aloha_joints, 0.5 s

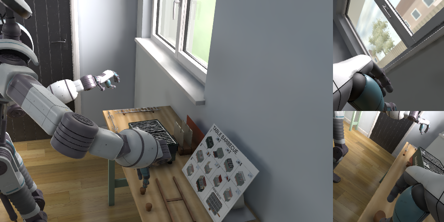R joints 83 72 -104 97 125 -51 -87, 519 -390 74, 0 1 -100, 1 100 1, 24, tips 22 27 153, 22 89 155, 8 54 93. L joints 4 26 9 112 -31 -44 56, 649 550 184, 60 41 -69, -56 -40 -73, 24, tips 22 -36 153, 30 -80 155, 6 -81 155. Torso joints 560. Base. Camera 42 -1601 1053, 38 82 -43, 92 -39 7
[0.068, 0.459, 0.158, 1.949, -0.540, -0.764, 0.975, 0.21, 0.022, -0.036, 0.153, 0.030, -0.080, 0.155, 0.006, -0.081, 0.155, 1.446, 1.256, -1.823, 1.688, 2.175, -0.883, -1.525, 0.20, 0.022, 0.027, 0.153, 0.022, 0.089, 0.155, 0.008, 0.054, 0.093, 0.560, 0.000, 0.000, 0.000]

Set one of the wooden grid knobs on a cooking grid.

[0.069, 0.459, 0.157, 1.946, -0.541, -0.764, 0.975, 0.21, 0.022, -0.036, 0.153, 0.030, -0.081, 0.154, 0.006, -0.080, 0.155, 1.426, 1.235, -1.824, 1.663, 2.166, -0.879, -1.536, 0.23, 0.021, 0.025, 0.153, 0.022, 0.090, 0.155, 0.008, 0.054, 0.093, 0.560, 0.000, 0.000, 0.000]
